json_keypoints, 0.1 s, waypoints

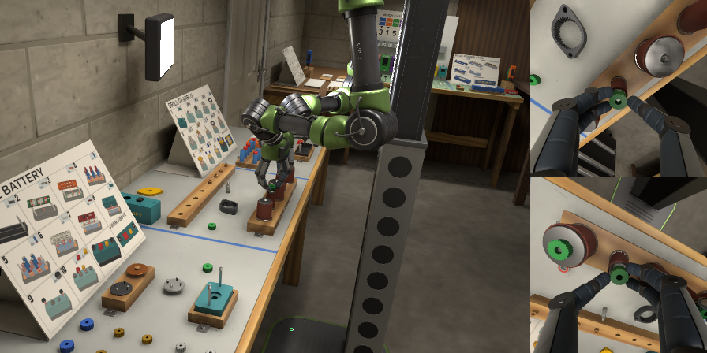R 245 -69 105, 0 0 -100, -53 85 0, 20, tips 0 -19 145, 12 18 146, -12 17 146. L 240 90 105, 1 0 -100, -74 -67 0, 20, tips 0 20 144, 12 -16 146, -12 -17 146. Base. Camera -20 1394 648, 20 -91 -36, -97 -24 8
{"right": {"points": [244.9, -69.6, 224.8, 255.2, -86.1, 104.7, 234.0, -52.3, 104.9], "thumb": [0.0, -19.4, 144.5], "index": [11.5, 18.3, 146.0], "middle": [-11.5, 16.8, 145.6]}, "left": {"points": [239.7, 90.3, 225.4, 225.7, 77.1, 105.4, 255.2, 103.7, 105.5], "thumb": [0.0, 20.4, 144.3], "index": [11.5, -16.0, 145.7], "middle": [-11.5, -16.7, 145.5]}, "base": [0.0, 0.0, 0.000]}

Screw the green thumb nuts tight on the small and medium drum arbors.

{"right": {"points": [244.4, -68.9, 226.5, 265.7, -73.3, 106.5, 223.5, -64.1, 106.4], "thumb": [0.0, -20.3, 144.4], "index": [11.5, 19.5, 145.9], "middle": [-11.5, 18.4, 145.5]}, "left": {"points": [240.7, 88.7, 226.1, 239.8, 68.7, 105.9, 241.5, 110.4, 106.2], "thumb": [0.0, 20.7, 144.1], "index": [11.5, -18.8, 145.7], "middle": [-11.5, -19.0, 145.5]}, "base": [-0.6, -0.8, 0.000]}
